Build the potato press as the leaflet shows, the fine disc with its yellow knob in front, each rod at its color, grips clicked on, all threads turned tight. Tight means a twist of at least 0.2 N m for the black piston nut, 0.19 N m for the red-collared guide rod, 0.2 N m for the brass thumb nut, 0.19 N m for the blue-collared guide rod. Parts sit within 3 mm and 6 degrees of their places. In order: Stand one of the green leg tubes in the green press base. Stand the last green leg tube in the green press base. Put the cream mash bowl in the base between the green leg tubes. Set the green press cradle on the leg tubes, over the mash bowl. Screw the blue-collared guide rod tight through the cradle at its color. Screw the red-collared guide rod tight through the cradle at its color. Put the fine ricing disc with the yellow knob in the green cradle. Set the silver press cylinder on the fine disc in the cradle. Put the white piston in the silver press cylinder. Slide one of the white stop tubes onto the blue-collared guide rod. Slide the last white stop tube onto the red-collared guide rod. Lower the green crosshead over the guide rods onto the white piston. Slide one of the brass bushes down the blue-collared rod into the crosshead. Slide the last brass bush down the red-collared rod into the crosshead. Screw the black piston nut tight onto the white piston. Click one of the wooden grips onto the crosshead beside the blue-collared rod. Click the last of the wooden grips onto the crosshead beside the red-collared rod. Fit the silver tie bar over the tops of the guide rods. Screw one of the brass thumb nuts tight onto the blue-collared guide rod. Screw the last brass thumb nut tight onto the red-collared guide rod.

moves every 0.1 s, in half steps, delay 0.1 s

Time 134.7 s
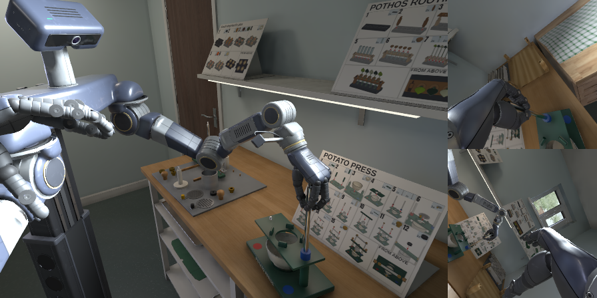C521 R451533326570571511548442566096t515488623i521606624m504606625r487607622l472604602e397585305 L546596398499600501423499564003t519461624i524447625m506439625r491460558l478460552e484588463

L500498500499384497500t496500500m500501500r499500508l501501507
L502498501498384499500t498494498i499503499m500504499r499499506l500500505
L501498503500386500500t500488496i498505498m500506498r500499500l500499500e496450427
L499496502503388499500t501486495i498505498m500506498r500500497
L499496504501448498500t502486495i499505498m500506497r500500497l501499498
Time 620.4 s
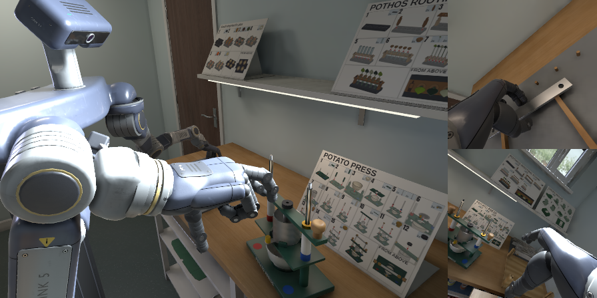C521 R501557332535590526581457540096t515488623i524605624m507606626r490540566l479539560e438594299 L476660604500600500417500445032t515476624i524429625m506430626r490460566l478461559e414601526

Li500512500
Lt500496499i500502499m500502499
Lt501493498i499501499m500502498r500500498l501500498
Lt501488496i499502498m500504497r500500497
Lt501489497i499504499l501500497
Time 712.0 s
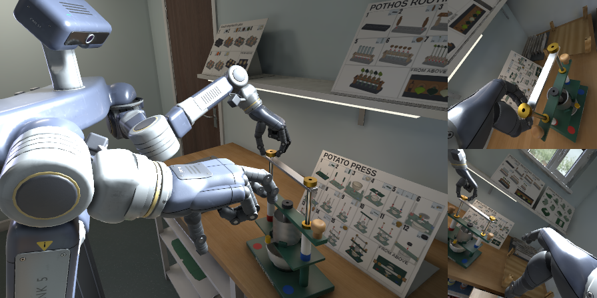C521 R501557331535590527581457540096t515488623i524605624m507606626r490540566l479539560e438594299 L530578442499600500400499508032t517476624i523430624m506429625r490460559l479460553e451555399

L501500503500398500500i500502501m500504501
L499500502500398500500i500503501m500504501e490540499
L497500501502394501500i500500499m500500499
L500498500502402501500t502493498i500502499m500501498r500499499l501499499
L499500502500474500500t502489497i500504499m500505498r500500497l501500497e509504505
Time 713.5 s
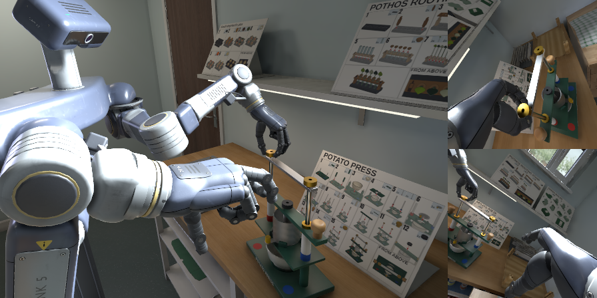C521 R501557331535590527581457540096t515488623i524605624m507606626r490540566l479539560e438594299 L530578442499600501427499569023t516472624i524435625m507433625r490459558l479460552e467544411

L501498504498490499500t500499500i500501500m500501500r500500501
L499500502500414500500t500501500i500499500m500499500
L497498501500386500500t499502500i499498500m500497500
L496498501500386500500t500503500i499497500m500496500
L497498501500392500500t500503500i500497500m500496500
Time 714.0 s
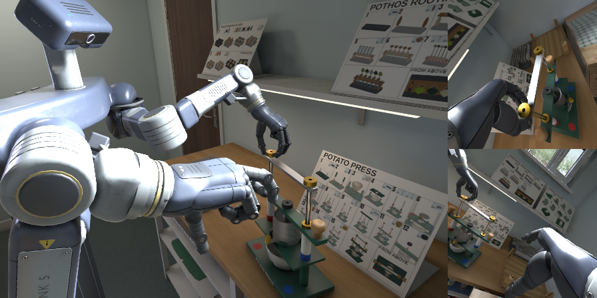C521 R501557331535590527581457540096t515488623i524605624m507606626r490540566l479539560e438594299 L530578443499600500406499533029t516475624i523432625m507431625r491459558l479460552e455550401

L497498501500396500500t499499500i500503500m499504500r499501508l500501507
L499498502500398500500t499495499i500501500m499503500r499501507
L500500500500400500500t499496500r500500506
L498500499502396501500e506532506
L498500499502392501500t501493499i500502500m500502499r500499499l500500499
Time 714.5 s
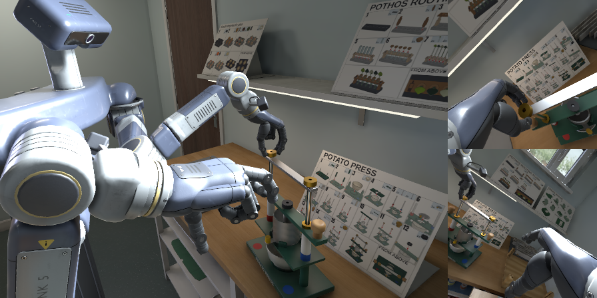C521 R501557331535590527581457540096t515488623i524605624m507606626r490540566l479539560e438594299 L530578442500600499420499440028t514475624i523432625m506432625r490460566l479461559e448564398

L499500502500448500500t502489497i500504499m500504498r500500497l501500497
L499502504500538500500i500505499m500506498
L496502505497592501500t502489497r500500497l501499497e475482486
L494500506500604500500r500500497
L496500505500604500500t498490498l500500498
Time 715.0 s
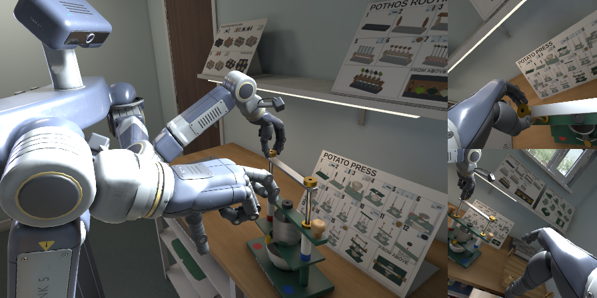C521 R501557331535590527581457540096t515488623i524605624m507606626r490540566l479539560e438594299 L531578442499600499421499439023t517472624i524434624m506433624r490460563l479461556e448563398

L498502506500604500500t497491498m500505499r500500497l500500498
L498502506500606500500l500500498
L498500506498610499500r500499497l500499498
L500500506498616499500
L500502506498618499500e575440567
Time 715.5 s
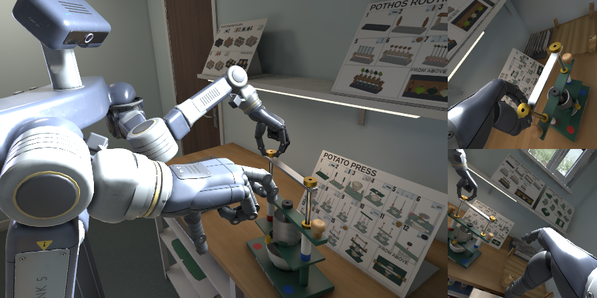C521 R501557331535590527581457540096t515488623i524605624m507606626r490540566l479539560e438594299 L530578442499600500411499545023t517472624i524434625m506433625r490459558l479460553e462548406

L501500504498610499500t496491498r499499499l500499499e562442567
L501498504496568499500
L501500504498524499500
Lr500499499
hold
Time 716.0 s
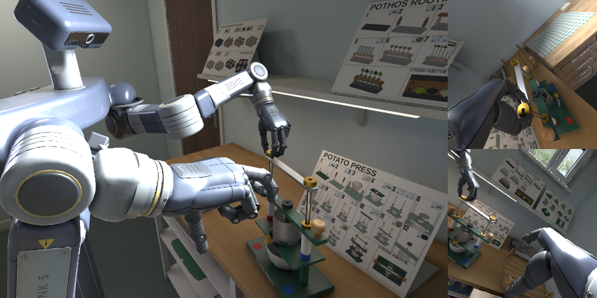C521 R501557331535590527581457540096t515488623i524605624m507606626r490540566l479539560e438594299 L530578443500600500455500589023t517472624i524434625m506433625r490458557l478458551e471541416

L501500503498492499500t496493498m500504499
L501500503500450500500t499498500i500501500m500501500
L501500503500406500500t501501500i500499500m500499500r500501500
L499500502500388500500t501502500i500497500m500498500e433554436
L497498501500384500500t501502500i500497500m500497500
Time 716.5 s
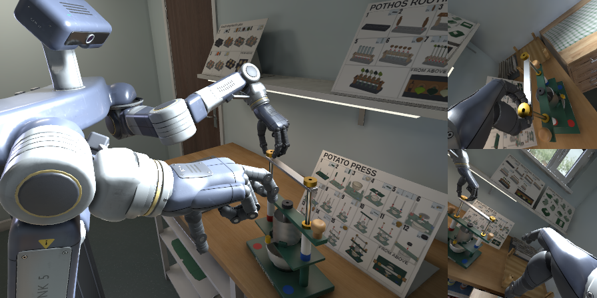C521 R501557331535590527581457540096t515488623i524605624m507606626r490540566l479539560e438594299 L530578443499600500419499558027t516474625i524432625m506432625r490458556l478458551e460547405

L497498501500388500500t501503500i500496500m500496500
L497498501500392500500t499499500i500501501m500503500r500501508l501502507e440556466
L497498501500396500500t498496499i499500500m500502499r500501509l501502508
L498498499502398501500t499491499i499503500m500504499r500500506l500501505
L500500500502398501500t499499500i500501500m501500500r500500503l500500503
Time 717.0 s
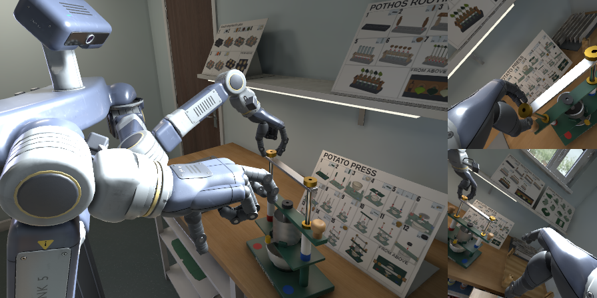C521 R501557331535590527581457540096t515488623i524605624m507606626r490540566l479539560e438594299 L530578443499600499409499459028t515474624i524431625m506432625r490460564l479461558e448562398

L500500500500394500500t501496499i500503500m500502500r500500501l500500501e523518514
L499500502500432500500t502491498i500504499m500504499r500500498l500500498
L499502504502520501500t501489497i499505499m499506498l501500497
L497502503499584502500r500500497e475486486
L494500504500602500500r500500497l501499498
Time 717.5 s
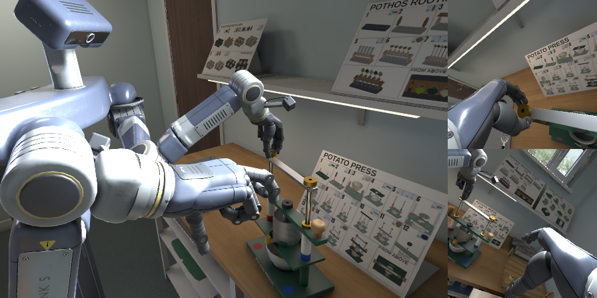C521 R501558331534590527581457540096t515488623i524605624m507606626r490540566l479539560e438594299 L531578442500600500430499429024t515472624i523435625m506433625r490460563l479461557e448564398

L496500507500604500500m500505499l500500498
L498502506500604500500t498491498r500500497l500500498e530466512
L498502506498606499500t497491498r500500497l500500498
L498500506498610499500l500499498e563442538
L500500506499614497500
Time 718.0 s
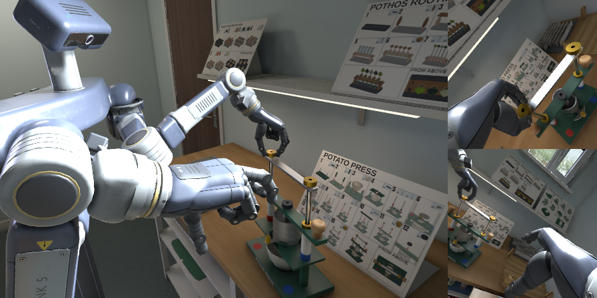C521 R501557331535590527581457540096t515488623i524605624m507606626r490540566l479539560e438594299 L530578442499600500402499520023t517472624i523434625m506433625r490460559l479460554e457551403

L500502506499616497500t496490497r500499498l500499498e576442565
L500502506498612499500t496492498m500504499e564436567
L501500504498538499500t498497500i500501500m500502500r500500499l500500499
L501500504500444500500t500501500i500499500m500499500r500501501l500501501
L499498502500396500500t500502500i500498500m500498500
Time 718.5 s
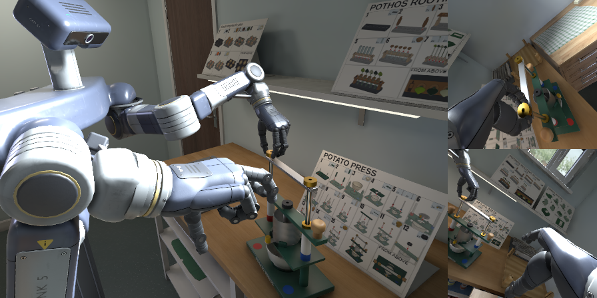C521 R501557332535590527581457540096t515488623i524605624m507606626r490540566l479539560e438594299 L531579443499600500436500577025t516473624i524433625m506433625r490459557l478459552e465543410

L496498501500386500500t501503500i499498500m500497500
L496498501500388500500t501503500i500497500m500496500
L497496501501394498500i500497500
L497498501500398500500t499497500i500501500m500501500r500500508l501501507
L500500500500400500500t499492499i500504500m500505500r500500507l501501506
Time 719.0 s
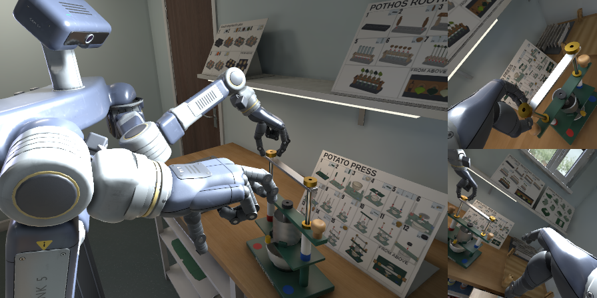C521 R501557331535590527581457540096t515488623i524605624m507606626r490540566l479539560e438594299 L530578443500600499400500493033t517477624i523430625m506429625r490460558l478460553e450555399

L500500500502398501500t498496500r500499506l500501505
L498498499502394501500t500497500i500501500m500501500e516520509
L499500502500412500500t501493499i500501500m500501499r500500499l500500499
L499500504500492500500t501490498i500503499m500504498r500500497l501499497
L497502503500572500500
